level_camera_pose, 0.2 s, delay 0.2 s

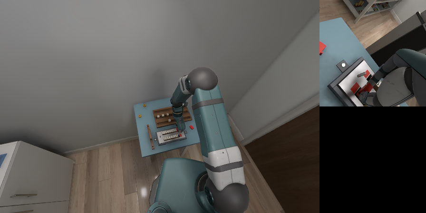R 130 842 376, -14 99 6, 36 11 -93, 6, tips 17 32 124, 15 60 126, 7 45 63. Base. Head 14 56. Camera 899, 0 83 56, 100 0 0
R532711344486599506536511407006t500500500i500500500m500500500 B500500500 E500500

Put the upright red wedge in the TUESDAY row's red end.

R532713344486599506536511407000t501512497i502486496
